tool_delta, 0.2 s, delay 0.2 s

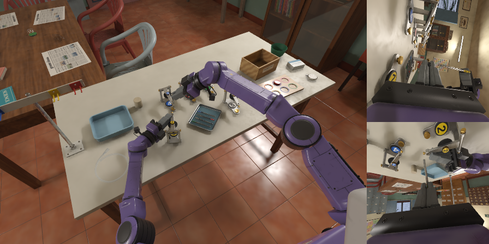R -57 577 628, -74 65 16, -13 10 -99, 5. L -97 702 614, 59 -2 81, -1 -100 -1, 6. Camera 786, -3 77 64, 100 4 0

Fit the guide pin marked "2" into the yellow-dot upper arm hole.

R505507514499498513495 L500500500500500500494
